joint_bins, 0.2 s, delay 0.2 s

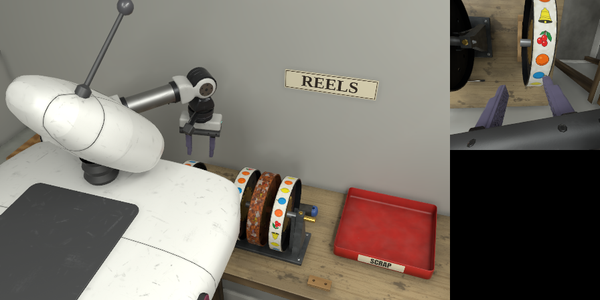R joints -67 113 77 110 68 98 121, 669 78 245, -1 10 -99, -23 97 10, 52. Torso joints 653. Base. Camera -238 -374 1009, 74 30 -60, 34 -94 -6

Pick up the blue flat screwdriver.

147 124 134 121 133 128 96 102 128 128 128 128
